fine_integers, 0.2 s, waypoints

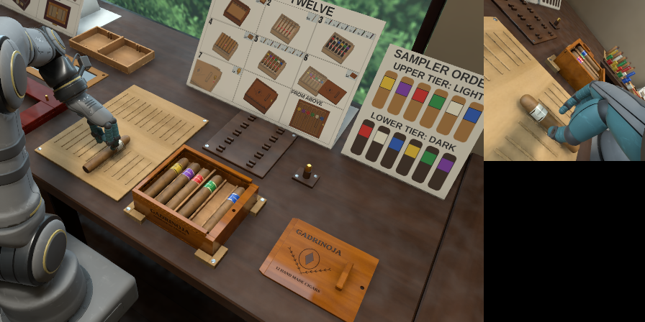R 338 119 38, 0 -2 -100, -1 -100 2, 14, tips 12 20 104, 13 58 105, 6 37 62. Base. Camera -89 -425 656, 63 33 -71, 53 -85 8
33811,11912,3822,31229,-92,67,1416,1247,2036,10447,1308,5764,10516,563,3660,6208,0,0,0

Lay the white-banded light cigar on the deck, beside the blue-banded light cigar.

33754,11818,1851,31258,-291,114,1323,1239,2192,10447,1257,5661,10517,560,3669,6198,2,-2,0
